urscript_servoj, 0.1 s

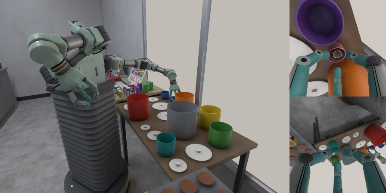R joints 120 -15 99 109 19 140 -57, 429 -311 364, 17 47 -87, -14 88 45, 28, tips 0 -22 146, 19 11 147, -19 11 147. L joints 72 69 -91 66 -101 67 30, 516 577 57, 26 -7 -96, 57 81 9, 43, tips 0 30 147, 25 -15 147, -26 -15 146. Torso joints 359. Base. Camera 921 -722 589, -46 82 -34, 87 48 -3
servoj([2.1029, -0.2685, 1.7302, 1.9054, 0.3398, 2.4379, -1.0030]) # right
rq_move(205) # right
set_thumb([0.000, -0.022, 0.146]) # right
set_index([0.019, 0.011, 0.147]) # right
set_middle([-0.019, 0.011, 0.147]) # right
servoj([1.2650, 1.2098, -1.5872, 1.1577, -1.7660, 1.1647, 0.5269]) # left
rq_move(178) # left
set_thumb([0.000, 0.030, 0.147]) # left
set_index([0.025, -0.015, 0.147]) # left
set_middle([-0.026, -0.015, 0.146]) # left
set_torso([0.359])
set_base([0.000, 0.000, 0.0000])

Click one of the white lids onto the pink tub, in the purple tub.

rq_move(204) # right
servoj([1.3436, 1.2417, -1.5883, 1.2067, -1.8149, 1.2556, 0.5264]) # left
rq_move(171) # left
set_thumb([0.000, 0.032, 0.147]) # left
set_index([0.027, -0.015, 0.147]) # left
set_middle([-0.028, -0.016, 0.147]) # left
set_base([0.000, 0.000, -0.0003])
